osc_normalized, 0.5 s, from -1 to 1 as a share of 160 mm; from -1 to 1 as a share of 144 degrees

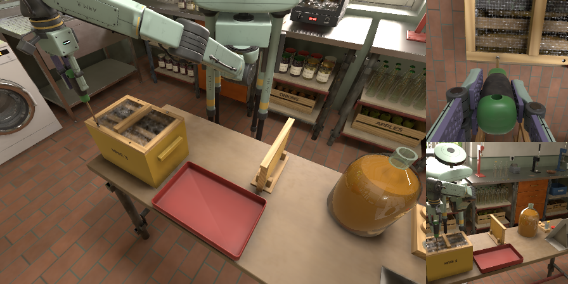R 557 -466 367, -2 -1 -100, 39 92 -1, 31. Base. Camera 1078 -5 686, -70 -9 -71, -12 99 -1

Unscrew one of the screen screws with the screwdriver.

[0.000, -0.012, 0.001, 0.000, 0.000, 0.428, 0.75, 0.000, 0.000, 0.000]
